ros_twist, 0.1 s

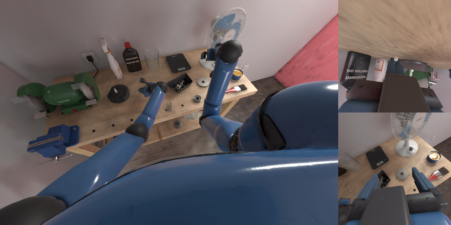R 554 -416 1178, 71 -30 -64, -39 -92 0, 94. L 681 1 914, 59 56 -58, -69 72 0, 4. Camera 93 -21 1585, 46 -15 -88, -32 -95 0

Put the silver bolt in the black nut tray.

right_twist: {linear: {x: 0.000, y: 0.000, z: 0.000}, angular: {x: 0.00, y: 0.00, z: 0.00}}
right_gripper: {position: 0.094}
left_twist: {linear: {x: -0.020, y: -0.154, z: 0.152}, angular: {x: -0.08, y: 0.22, z: -0.51}}
left_gripper: {position: 0.000}
